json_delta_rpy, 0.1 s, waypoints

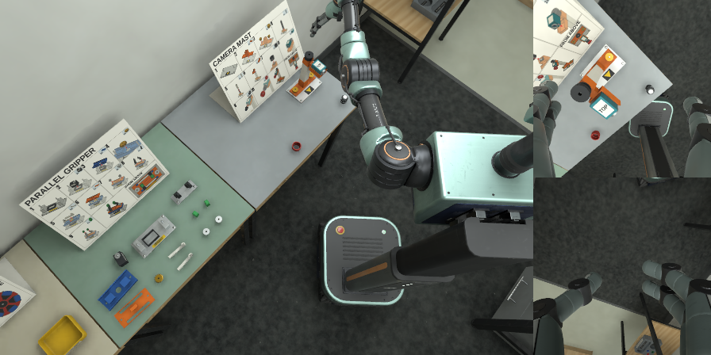R 430 -447 249, 2 4 -100, 20 98 4, 42, tips 0 -30 146, 12 29 147, -12 29 147. L 694 318 306, 0 0 -100, 0 -100 0, 126, tips 0 75 146, 12 -74 147, -12 -74 147. Base. Camera -285 560 1434, 34 -2 -94, 4 -100 3

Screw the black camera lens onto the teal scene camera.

{"right": {"position": {"x": 1.4, "y": 27.3, "z": -0.2}, "rotation": {"roll": 6.3, "pitch": -0.6, "yaw": 2.0}, "grip": 0.24, "thumb": {"thumb_x": 0.0, "thumb_y": 5.5, "thumb_z": -1.5}, "index": {"index_x": 0.0, "index_y": -4.4, "index_z": -1.0}, "middle": {"middle_x": 0.0, "middle_y": -4.6, "middle_z": -0.6}}, "left": {"position": {"x": -14.3, "y": -14.0, "z": -17.5}, "rotation": {"roll": -0.1, "pitch": 0.0, "yaw": 0.0}, "grip": 0.86, "thumb": {"thumb_x": 0.0, "thumb_y": -12.1, "thumb_z": 0.1}, "index": {"index_x": 0.0, "index_y": 12.6, "index_z": 0.1}, "middle": {"middle_x": 0.0, "middle_y": 12.6, "middle_z": 0.1}}, "base": {"forward": -0.1, "left": -0.6, "turn_left": -0.1}}
